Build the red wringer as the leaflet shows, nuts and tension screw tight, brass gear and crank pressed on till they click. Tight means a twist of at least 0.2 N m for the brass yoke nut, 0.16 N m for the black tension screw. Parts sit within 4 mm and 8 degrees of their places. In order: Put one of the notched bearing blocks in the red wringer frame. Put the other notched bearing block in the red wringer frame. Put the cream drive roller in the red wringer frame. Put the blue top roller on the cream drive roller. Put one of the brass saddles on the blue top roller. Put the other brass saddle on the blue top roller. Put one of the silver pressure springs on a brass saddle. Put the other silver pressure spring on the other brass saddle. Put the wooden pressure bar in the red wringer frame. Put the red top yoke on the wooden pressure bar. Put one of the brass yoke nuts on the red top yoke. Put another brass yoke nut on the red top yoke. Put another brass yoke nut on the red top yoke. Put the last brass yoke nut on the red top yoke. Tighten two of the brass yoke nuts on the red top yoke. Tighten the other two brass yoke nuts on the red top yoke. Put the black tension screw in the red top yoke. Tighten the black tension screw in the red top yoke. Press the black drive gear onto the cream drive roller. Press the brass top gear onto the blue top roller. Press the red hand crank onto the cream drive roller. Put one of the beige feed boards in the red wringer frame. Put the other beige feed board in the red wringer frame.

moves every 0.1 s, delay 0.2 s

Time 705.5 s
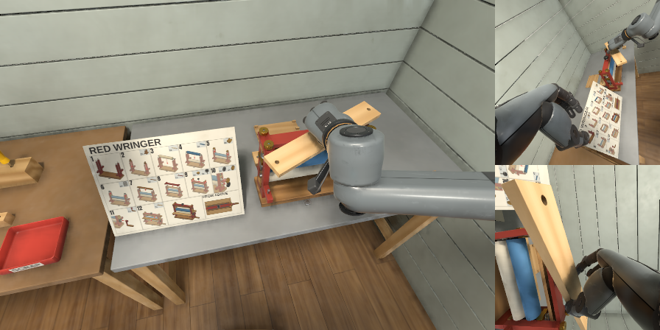C551 R549597351553570548452477585032t515514623i526579625m506545564r486543557e619555277 L413541312500600500443500418037t517480624i526426625m506426625r487460567e386522210 E500550

R509542487501516501500
R507547497501513501500
R504548508500508501500e486525508
R501547515500504500500e486520509
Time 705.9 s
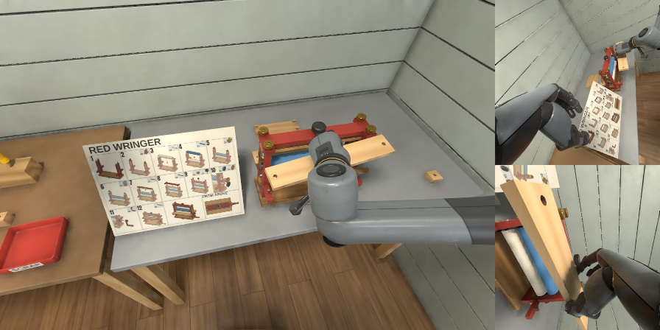C551 R553610344561571537473474593032t515514623i526579625m506545564r486543557e616565279 L413541312500600500443500418037t517480624i526426625m506426625r487460567e386522210 E500550

R500545517e486518508
R499539516
R499531514
R500523511500500501500
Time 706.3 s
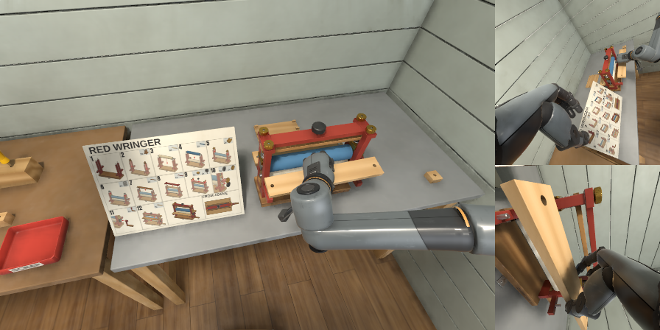C551 R554633350563570532482474595032t515514623i526579625m506545564r486543557e608577283 L413541312500600500443500418037t517480624i526426625m506426625r487460567e386522210 E500550

R500516507
R500508503
hold
R500499500
